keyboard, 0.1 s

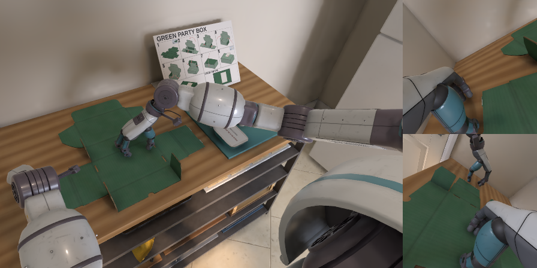R -165 767 663, -3 100 5, -91 -1 -42, 56, tips 21 19 153, 29 95 154, 6 96 154. L -444 765 449, -14 99 6, 81 15 -57, 54, tips 20 -22 153, 30 -96 155, 6 -96 154. Base. Camera 1650, 7 71 70, 100 -9 0

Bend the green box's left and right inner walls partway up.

R> x1 L> d3 r1 w3 z4
